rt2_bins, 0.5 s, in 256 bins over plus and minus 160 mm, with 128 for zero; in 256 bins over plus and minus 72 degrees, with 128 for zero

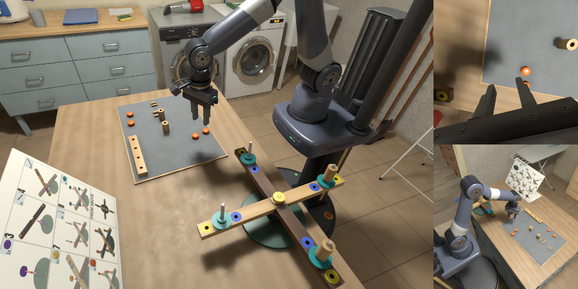R 509 -6 144, 0 1 -100, 53 -85 0, 38. Base. Camera 696 637 636, -26 -69 -67, -94 34 2

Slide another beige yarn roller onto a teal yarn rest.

0 184 58 99 128 128 100 166 128 128 128
